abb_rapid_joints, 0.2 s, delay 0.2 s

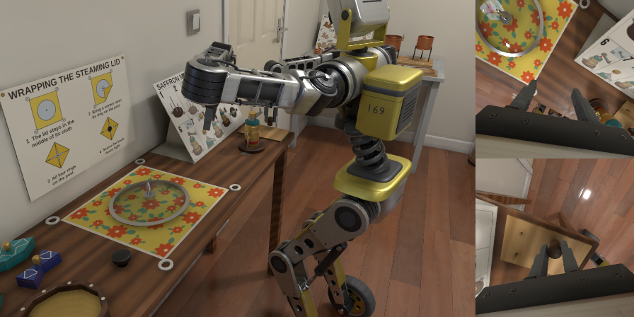R joints 74 41 -86 101 77 -86 101, 438 -162 49, 0 1 -100, -66 -75 -1, 24. L joints 122 67 -113 128 -87 88 92, 367 272 196, 15 10 -98, 54 -84 0, 66. Torso joints 371. Base. Camera -379 1035 645, 56 -68 -48, -77 -64 1
T_ROB_R: MoveAbsJ [74.1,41.2,-85.9,101.4,77.1,-85.6,101.5], vmax, fine, tool0;
T_ROB_R: g_MoveTo 23.9;
T_ROB_L: MoveAbsJ [121.9,66.6,-113.4,128.0,-86.7,87.7,91.6], vmax, fine, tool0;
T_ROB_L: g_MoveTo 65.8;
Set_torso [371.3];
Set_base [0.0,0.0,0.0];

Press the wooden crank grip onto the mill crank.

T_ROB_R: MoveAbsJ [81.3,34.7,-80.4,103.3,84.3,-95.8,113.7], vmax, fine, tool0;
T_ROB_R: g_MoveTo 0.0;
Set_base [0.1,0.0,0.0];
